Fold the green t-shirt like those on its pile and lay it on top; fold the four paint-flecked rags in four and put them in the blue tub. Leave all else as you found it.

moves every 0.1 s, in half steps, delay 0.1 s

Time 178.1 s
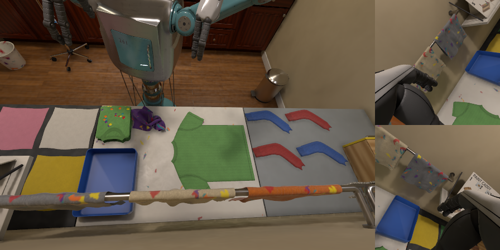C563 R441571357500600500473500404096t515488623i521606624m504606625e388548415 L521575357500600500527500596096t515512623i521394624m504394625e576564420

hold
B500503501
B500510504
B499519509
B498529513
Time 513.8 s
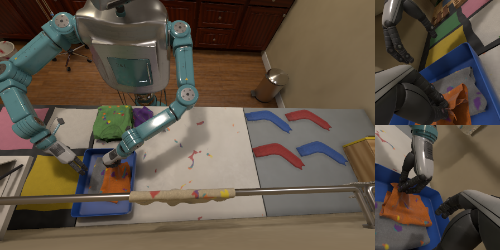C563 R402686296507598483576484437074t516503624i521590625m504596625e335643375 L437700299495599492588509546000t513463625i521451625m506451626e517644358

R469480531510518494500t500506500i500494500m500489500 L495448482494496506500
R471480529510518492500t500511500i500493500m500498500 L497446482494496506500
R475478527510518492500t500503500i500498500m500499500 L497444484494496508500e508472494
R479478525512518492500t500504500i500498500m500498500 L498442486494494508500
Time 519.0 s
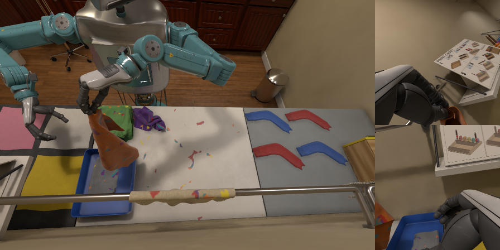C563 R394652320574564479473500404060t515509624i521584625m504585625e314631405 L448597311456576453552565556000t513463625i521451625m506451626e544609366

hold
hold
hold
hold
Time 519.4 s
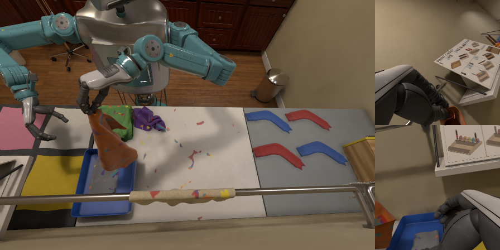C563 R394652320574564479473500404060t515509624i521584625m504585625e314631405 L448597311456576453552565556000t513463625i521451625m506451626e544609366

hold
hold
hold
hold
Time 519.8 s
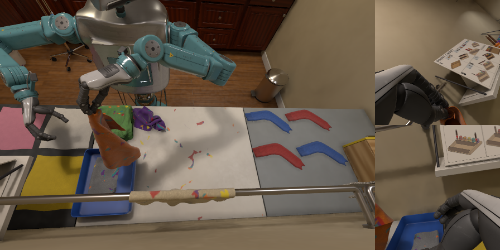C563 R394652320574564479473500404060t515509624i521584625m504585625e314631405 L448597311456576453552565556000t513463625i521451625m506451626e544609366

hold
hold
hold
hold
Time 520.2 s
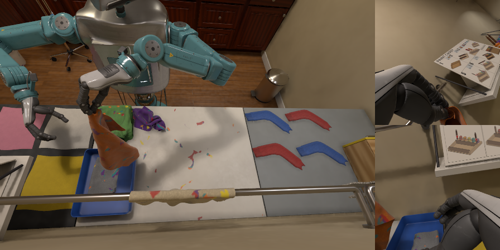C563 R394652320574564479473500404060t515509624i521584625m504585625e314631405 L448597311456576453552565556000t513463625i521451625m506451626e544609366

hold
hold
hold
hold
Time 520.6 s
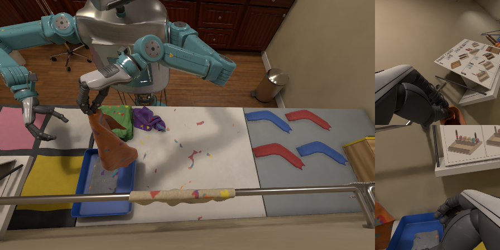C563 R394652320574564479473500404060t515509624i521584625m504585625e314631405 L448597311456576453552565556000t513463625i521451625m506451626e544609366

B500502500
B500508500
B499518500
B498529500
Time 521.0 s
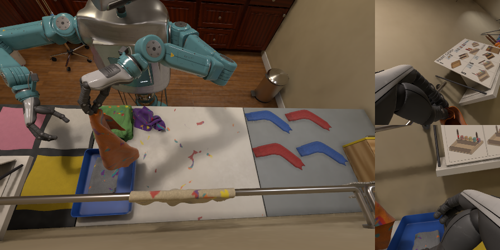C563 R396652320574564479473500404060t515509624i521584625m504585625e315631405 L449597311456576453552564556000t513463625i521451625m506451626e546609366

B498539500
B498547500
B497554501
B497560501
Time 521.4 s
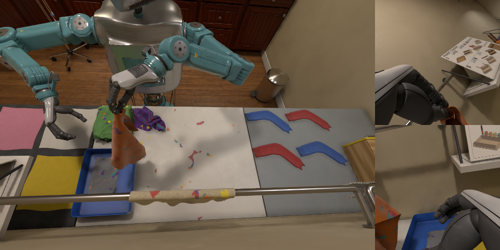C563 R415652321574564479473500404060t515509624i521584625m504585625e331631406 L468597312456576453552565556000t513463625i521451625m506451626e561609367

B497564500
B497566500
B496566500
B496564500
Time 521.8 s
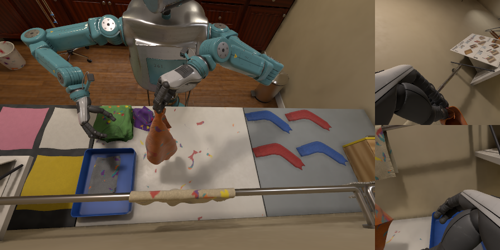C563 R447652324574564479473500404060t515509624i521584625m504585625e366631409 L501597315456576452552565556000t513463625i521451625m506451626e597609370

B497561501
B498556501
B498550500
B498542500
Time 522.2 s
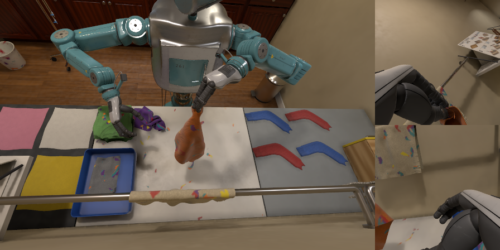C563 R473652326574564479473500404060t515509624i521584625m504585625e392631411 L526597317456576452552565556000t513463625i521451625m506451626e622609373

B498533500
B498523500
B499512500
hold
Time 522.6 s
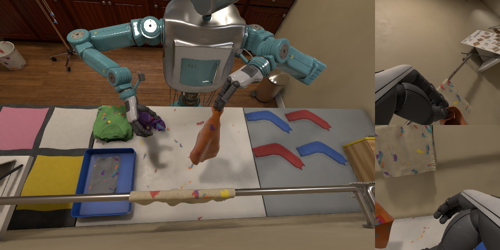C563 R484652327574564479473500404060t515509624i521584625m504585625e402631412 L537597318456576452552565556000t513463625i521451625m506451626e633609374

hold
hold
hold
hold
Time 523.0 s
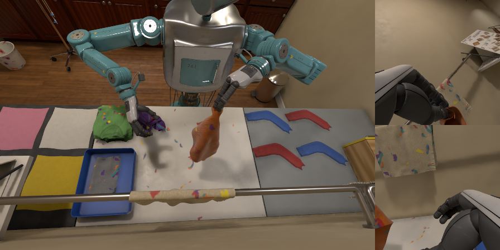C563 R483652327574564479473500404060t515509624i521584625m504585625e402631412 L536597318456576452552565556000t513463625i521451625m506451626e632609374

hold
hold
hold
hold
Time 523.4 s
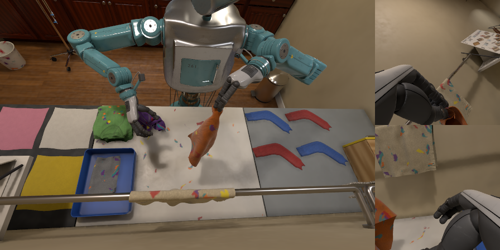C563 R483652327574564479473500404060t515509624i521584625m504585625e402631412 L536597318456576452552565556000t513463625i521451625m506451626e633609374

hold
hold
hold
hold
